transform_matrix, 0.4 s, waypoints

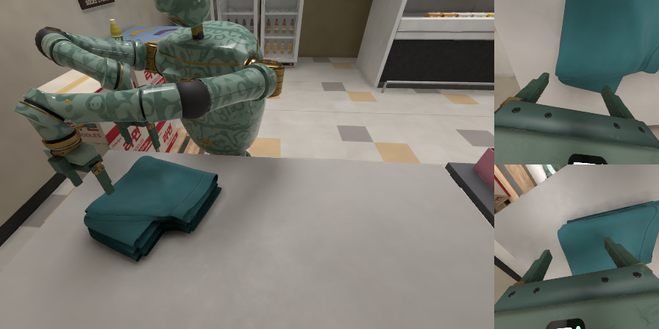R 410 -43 954, 0 6 -100, -16 99 6, 100. L 608 -8 954, 0 5 -100, -16 99 5, 100. Base. Camera 798 555 1387, -66 -37 -65, -48 88 -2
right matrix: -0.988 -0.156 0.000 0.410 -0.155 0.986 0.060 -0.043 -0.010 0.060 -0.998 0.954; gripper: 0.100
left matrix: -0.987 -0.162 -0.003 0.608 -0.162 0.986 0.048 -0.008 -0.005 0.047 -0.999 0.954; gripper: 0.100
base: 0.000 0.000 0.000

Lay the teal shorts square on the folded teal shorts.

right matrix: -0.988 -0.156 0.009 0.406 -0.156 0.988 0.009 -0.034 -0.010 0.008 -1.000 0.985
left matrix: -0.987 -0.161 -0.001 0.604 -0.161 0.987 0.002 0.000 0.000 0.002 -1.000 0.985
